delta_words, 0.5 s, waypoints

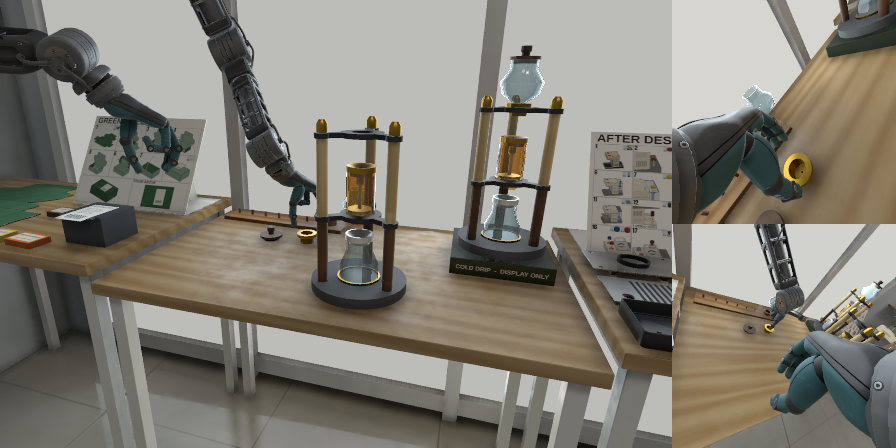R -356 149 803, 0 100 0, 85 0 53, 33, tips 15 23 124, 23 71 126, 6 71 126, -10 40 66. L -76 337 1064, 2 100 1, -74 2 -67, 68, tips 14 -5 124, 24 -88 125, 6 -88 126, -10 -40 66. Base. Camera 1146, 0 32 95, 100 -1 0

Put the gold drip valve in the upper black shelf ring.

R right 0t500500500i500500500m500500500r500500499 L down 27 tipaway 0t500500500i500500500r500500500 B500500500
